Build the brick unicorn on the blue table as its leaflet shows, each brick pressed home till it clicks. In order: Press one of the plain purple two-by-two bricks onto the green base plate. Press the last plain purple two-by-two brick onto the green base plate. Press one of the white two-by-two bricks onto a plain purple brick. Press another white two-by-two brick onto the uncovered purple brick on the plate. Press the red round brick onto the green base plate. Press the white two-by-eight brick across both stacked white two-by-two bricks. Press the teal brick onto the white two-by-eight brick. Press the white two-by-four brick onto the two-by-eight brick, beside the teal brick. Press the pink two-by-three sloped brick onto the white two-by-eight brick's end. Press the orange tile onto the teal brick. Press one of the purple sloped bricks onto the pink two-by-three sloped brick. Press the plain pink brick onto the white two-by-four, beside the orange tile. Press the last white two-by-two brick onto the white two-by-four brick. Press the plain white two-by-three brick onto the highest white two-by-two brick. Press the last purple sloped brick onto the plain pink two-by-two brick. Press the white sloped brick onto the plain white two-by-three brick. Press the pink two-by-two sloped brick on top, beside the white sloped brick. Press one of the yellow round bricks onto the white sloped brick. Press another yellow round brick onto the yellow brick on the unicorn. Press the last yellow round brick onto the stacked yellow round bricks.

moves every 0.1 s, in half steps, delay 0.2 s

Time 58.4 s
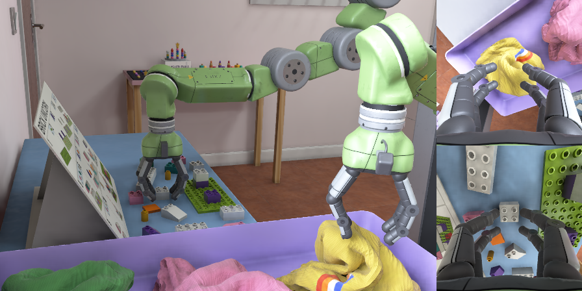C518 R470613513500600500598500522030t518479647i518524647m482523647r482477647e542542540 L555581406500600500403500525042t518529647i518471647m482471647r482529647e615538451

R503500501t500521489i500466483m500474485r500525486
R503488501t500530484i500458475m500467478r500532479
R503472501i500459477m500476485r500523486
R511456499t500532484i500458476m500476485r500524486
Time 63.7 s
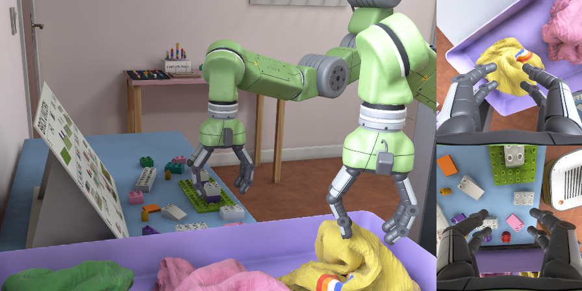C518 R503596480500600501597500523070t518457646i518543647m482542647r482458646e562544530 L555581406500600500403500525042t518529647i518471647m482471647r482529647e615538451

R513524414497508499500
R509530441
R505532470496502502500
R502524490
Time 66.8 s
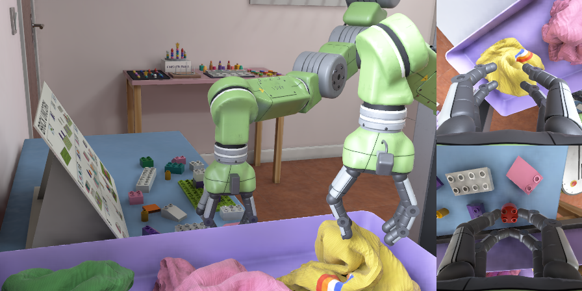C518 R506608455499600500599501517025t518480646i518521646m482505640r482495640e557541513 L555581406500600500403500525042t518529647i518471647m482471647r482529647e615538451

R503460578502448499500
R500470590502438499500
R500476595502434499500
R500482595502434499500
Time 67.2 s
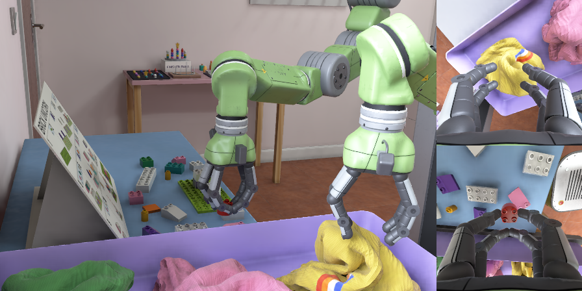C518 R507599467499600499589501545024t518481646i518521646m482505641r482495641e560542521 L555581406500600500403500525042t518529647i518471647m482471647r482529647e615538451

R501488597502434499500
R503492596502434499500
R501496597502434499500
R501500597502434499500
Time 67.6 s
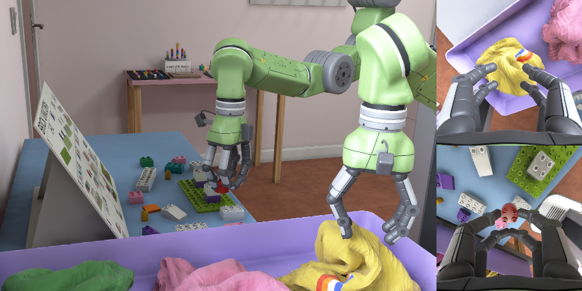C518 R507595487499600499558501581024t518481646i518521646m482505641r482495641e566543534 L555581406500600500403500525042t518529647i518471647m482471647r482529647e615538451

R501504597502434499500
R502510594502434499500e526510541
R501518592503434501500e526520536
R502530585503440501500e523522531
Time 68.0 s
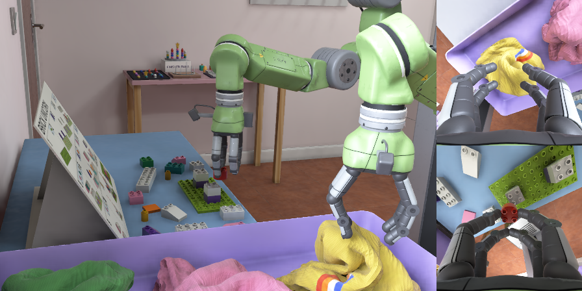C518 R507595505500600499519501598024t518481646i518521646m482505641r482495641e573542545 L555581406500600500403500525042t518529647i518471647m482471647r482529647e615538451

R502538572502450499500e519518524
R502544546500468500500
R502540521500486500500
R501528506
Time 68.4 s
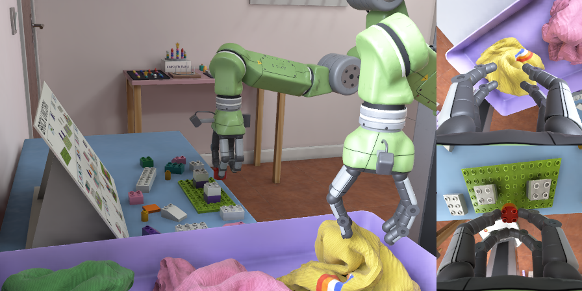C518 R508603524500600499473501596024t518481646i518521646m482505641r482495641e579546552 L555581406500600500403500525042t518529647i518471647m482471647r482529647e615538451

R501516502
hold
R502502499
hold
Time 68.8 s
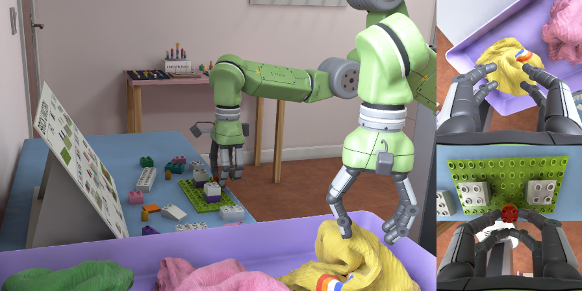C518 R508608526501600500470500595024t518481646i518521646m482505641r482495641e579549553 L555581406500600500403500525042t518529647i518471647m482471647r482529647e615538451

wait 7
R502498499
hold
hold
hold
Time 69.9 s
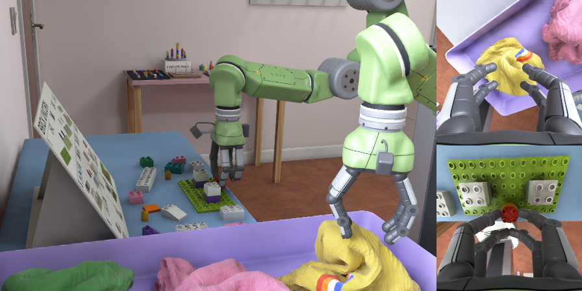C518 R508608525500600500470500595024t518481646i518521646m482505641r482495641e579549553 L555581406500600500403500525042t518529647i518471647m482471647r482529647e615538451

R499500498
R498502496
R498504496
R500506500
R501506502
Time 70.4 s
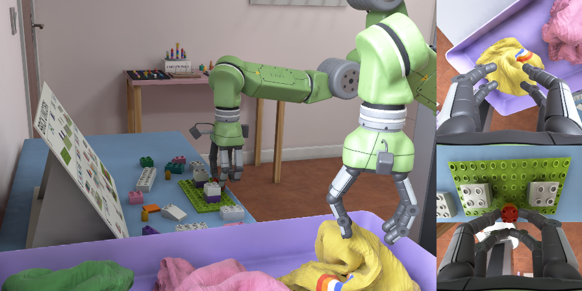C518 R507609525500600500470500595024t518481646i518521646m482505641r482495641e579549553 L555581406500600500403500525042t518529647i518471647m482471647r482529647e615538451

R501506502
R501506502
R503506501
R503510501
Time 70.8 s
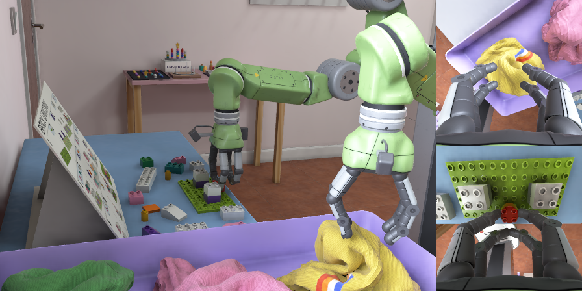C518 R507610525500600500470500595024t518481646i518521646m482505641r482495641e579550553 L555581406500600500403500525042t518529647i518471647m482471647r482529647e615538451

R505514502
R505516502
R505516502
hold
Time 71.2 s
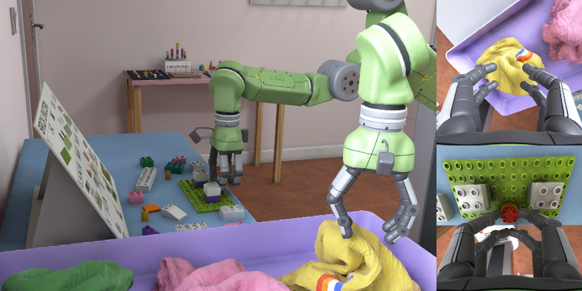C518 R507611525500600500470500595024t518481646i518521646m482505641r482495641e579551553 L555581406500600500403500525042t518529647i518471647m482471647r482529647e615538451

hold
hold
R505510502t500516494i500476491m500487493r500513493
R504506503t500499500i500499500m500499500r500501500
R503504501502500499500i500501500m500501500r500499500
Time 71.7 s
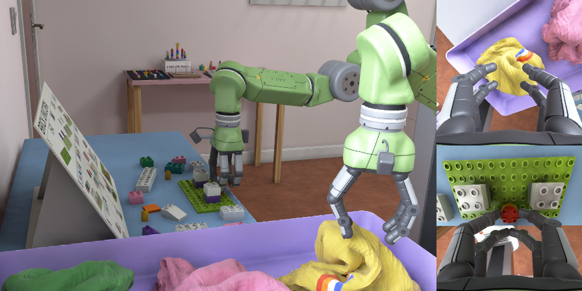C518 R507612525499600499470500595025t518481646i518521646m482505641r482495641e579551553 L555581406500600500403500525042t518529647i518471647m482471647r482529647e615538451

R503500501500500500500t500499500i500501500m500501500r500499500
R503496501t500499500i500501500m500501500r500499500
R503490501t500498500i500501500m500502500r500498500
R500480500t500491500i500508500m500515503r500485503
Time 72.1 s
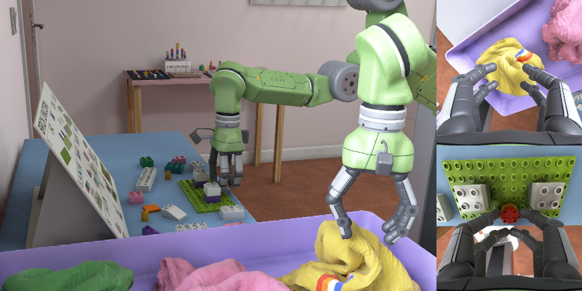C518 R507612525499600500470500595030t518478646i518524647m482507642r482492642e580551553 L555581406500600500403500525042t518529647i518471647m482471647r482529647e615539451

R498470501t500486500i500513500m500523504r500477504
R493456508500510500500t500483501i500516500m500527504r500473504
R483446516501524502500t500487500i500513500m500522502r500478502
R467450527500542500500t500493500m500514501r500486501
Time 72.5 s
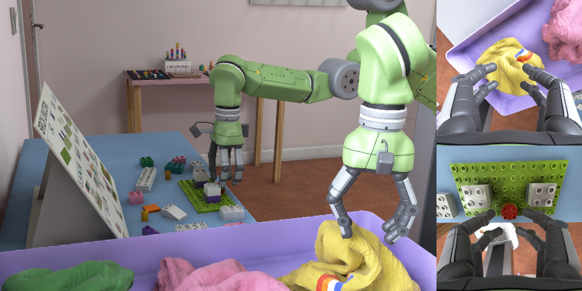C518 R507607525499600499471500596051t518467646i518533647m482524645r482476645e579549553 L555581406500600500403500525042t518529647i518471647m482471647r482529647e615538451

R453462536500558500500m500508500
R444476539500568500500i500501500r500497500
R442484535500570500500
R442490531500570500500r500499500
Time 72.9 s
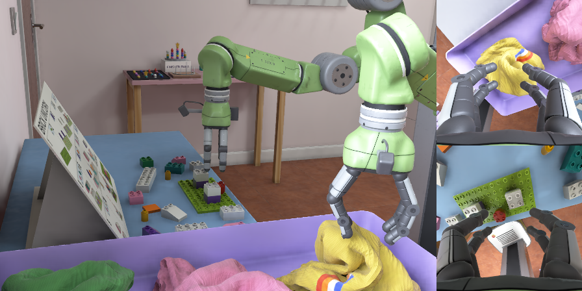C518 R499598531499600500505500600070t518457647i518543647m482542647r482458647e574546553 L555581406500600500403500525042t518529647i518471647m482471647r482529647e615538451

R440494527500570500500
R438498524500570500500
R438500519500568500500
R438502515501570502500
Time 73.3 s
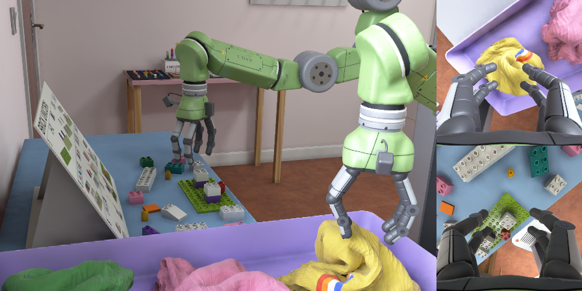C518 R485596537500600500555500584070t518457647i518543647m482543647r482458647e562545553 L555581406500600500403500525042t518529647i518471647m482471647r482529647e615538451

R436506511501570502500
R435510505501570502500
R435514501498568501500
R440518498499562503500
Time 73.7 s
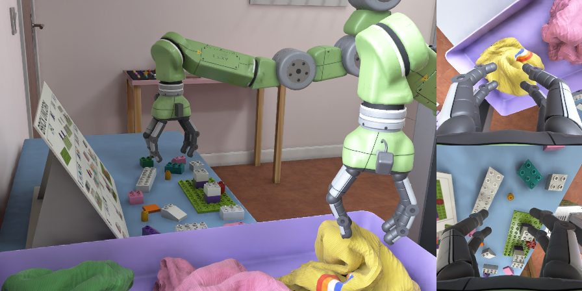C518 R471597541501600501589499545070t518457647i518543647m482543647r482457647e549544552 L555581406500600500403500525042t518529647i518471647m482471647r482529647e615538451

R448522496501554502500
R464524496499538503500
R480524497499520503500
R495522498499508503500
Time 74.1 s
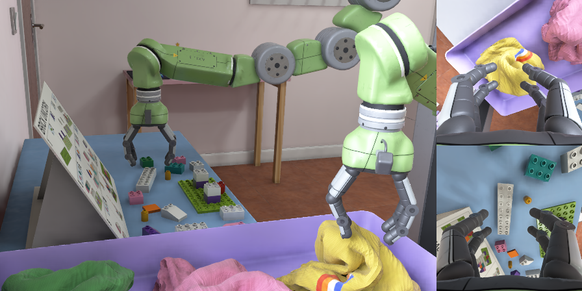C518 R458602540501600500600499503070t518457647i518543647m482543647r482457647e536540551 L555581406500600500403500525042t518529647i518471647m482471647r482529647e615539451

R502514499
hold
R502500499
R502498499
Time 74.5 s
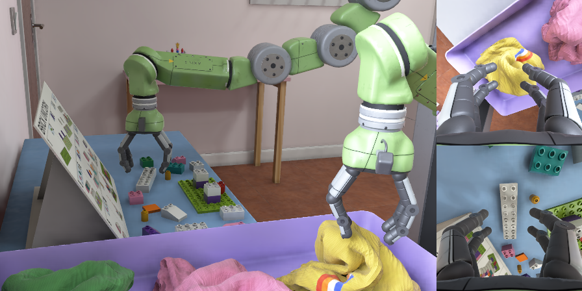C518 R457606540500600500600500497070t518457647i518543647m482543647r482457647e533541551 L555581406500600500403500525042t518529647i518471647m482471647r482529647e615538451

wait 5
R504496500
hold
hold
hold
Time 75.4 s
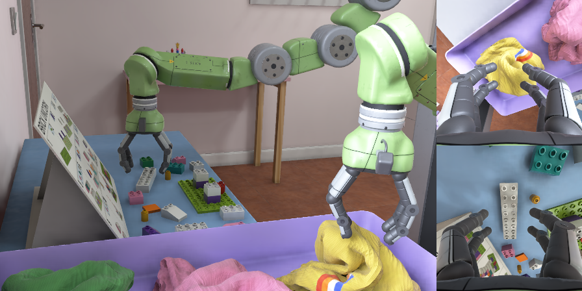C518 R457606540500600500600500497070t518457647i518543647m482543647r482457647e534541551 L555581406500600500403500525042t518529647i518471647m482471647r482529647e615538451

R503512501t500506500i500495500m500494500r500506500
R504524500t500511500i500489500m500489500r500511500
R504526500t500512500i500488500m500488500r500512500
R504522498t500512500i500488500m500488500r500512500
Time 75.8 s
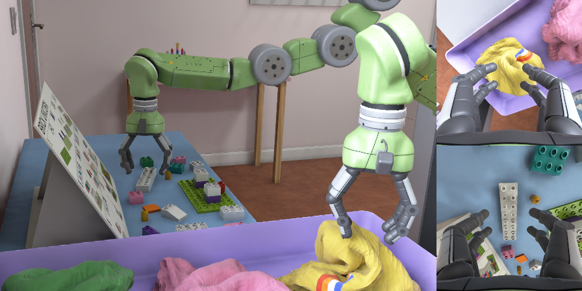C518 R457607540500600500600500497068t518458647i518542647m482542647r482458647e534541551 L555581406500600500403500525042t518529647i518471647m482471647r482529647e615538451

R502516499t500512500i500487500m500488500r500512500
R503510501t500512500i500487500m500488500r500512500
R503504501t500512500i500487500m500488500r500512500
Rt500503499i500497499m500497499r500503499
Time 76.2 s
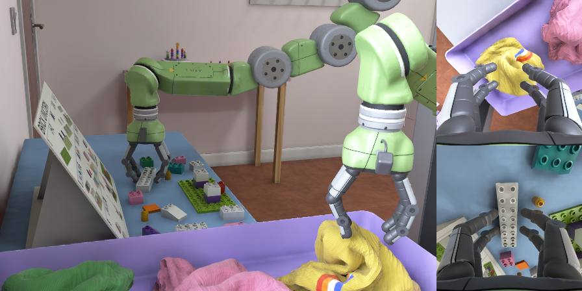C518 R457612540500600500600500497037t518474647i518527647m482527647r482473647e534543551 L555581406500600500403500525042t518529647i518471647m482471647r482529647e615538451

Rt500511495i500481492m500483493r500516493
R503500501t500522489i500466483m500468484r500532484
R503488501t500530484i500458475m500460477r500541476
R504470500i500459476r500540477
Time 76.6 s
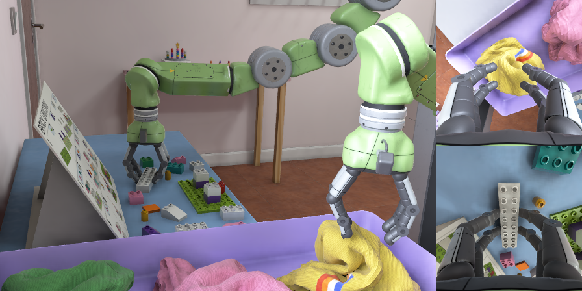C518 R457613540500600500600500497026t518479647i518521647m482521646r482479646e534543551 L555581406500600500403500525042t518529647i518471647m482471647r482529647e615538451

R512450496500498500500
R524436490500494500500t500528486r500539478
R548436479502488499500
R572444469502484499500
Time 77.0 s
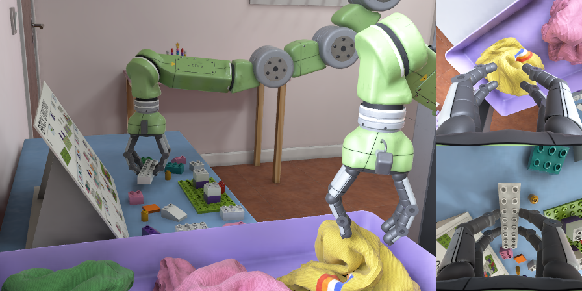C518 R459606539500600500600500498025t518481646i518521646m482521646r482480646e535542551 L555581406500600500403500525042t518529647i518471647m482471647r482529647e615538451

R586460461500480500500
R589470459499478498500e568508491 Le497502499
R591480458501476497500
R590488457501476497500
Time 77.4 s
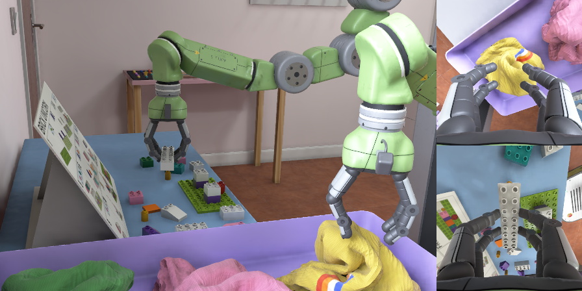C518 R473595532499600500599501511025t518481646i518521646m482521646r482480646e547545549 L555581406500600500403500525042t518529647i518471647m482471647r482529647e615538451

R585502459501480497500
R571510467499484498500
R548520479499488498500
R524524490
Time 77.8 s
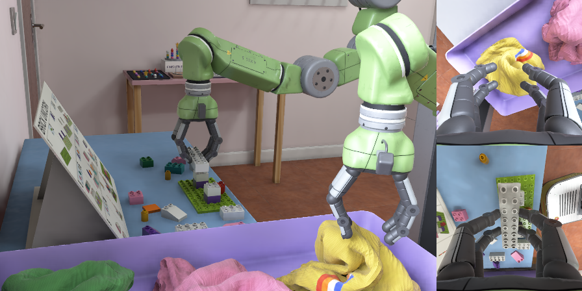C518 R491594523499600500597501526025t518481646i518521646m482521646r482480646e561548548 L555581406500600500403500525042t518529647i518471647m482471647r482529647e615539451

R510522497501498497500
R503514501
R501506502
hold
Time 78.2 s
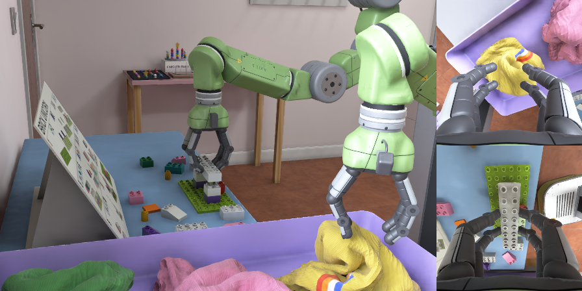C518 R496598521500600500595500530025t518481646i518521646m482521646r482480646e567551548 L555581406500600500403500525042t518529647i518471647m482471647r482529647e615539451

hold
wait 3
R502502499500498500500
R501504497500496500500
R502504499
